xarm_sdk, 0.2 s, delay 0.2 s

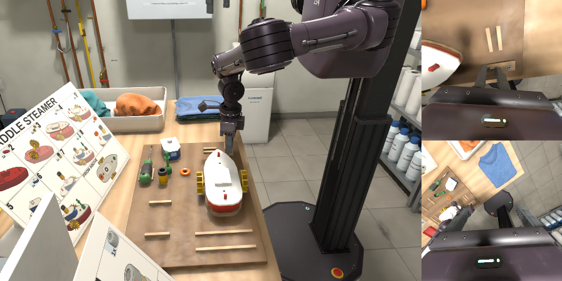R 396 -152 437, 0 0 -100, -53 -85 0, 110. L 378 89 42, 0 0 -100, -25 -97 0, 22. Base. Camera 498 950 615, -6 -84 -53, -100 7 0
right.set_servo_cartesian([395.9, -152.1, 436.8, 180.0, 0.2, -31.9])
right.set_gripper_position(850)
left.set_servo_cartesian([377.6, 89.2, 41.6, 180.0, 0.3, -14.7])
left.set_gripper_position(169)
base.move(0.0, 0.0, 0.0)

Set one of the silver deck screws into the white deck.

right.set_servo_cartesian([396.0, -152.1, 436.8, 179.9, 0.1, -31.9])
left.set_servo_cartesian([377.6, 88.5, 39.4, 180.0, 0.2, -14.7])
